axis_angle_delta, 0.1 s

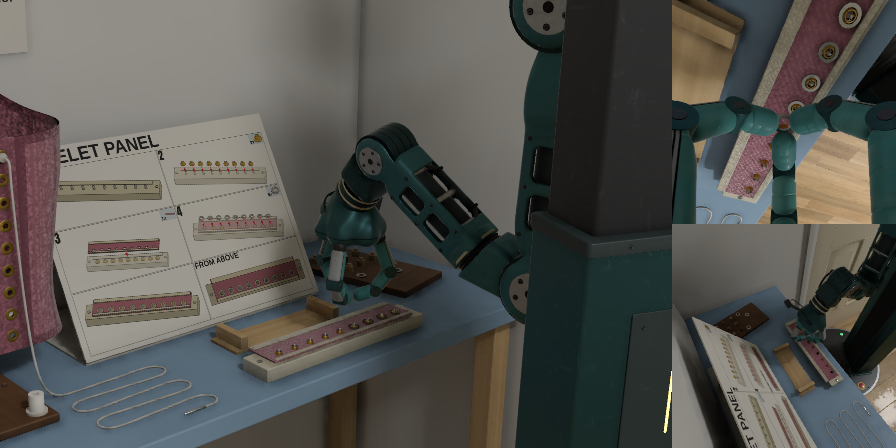R 332 151 810, 1 -1 -100, -96 -28 0, 10, tips 0 -14 136, 12 7 137, -11 6 137. Base. Camera -1028 729 1391, 88 -36 -30, -37 -93 3

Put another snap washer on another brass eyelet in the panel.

position: -2.1 2.0 -0.9; rotation: 0.07 0.08 0.99 4.9; gripper: 0.0; thumb: 0.0 0.4 -0.3; index: -0.8 -0.5 -0.6; middle: 0.7 -0.4 -0.5
base: 0.0 0.0 0.0
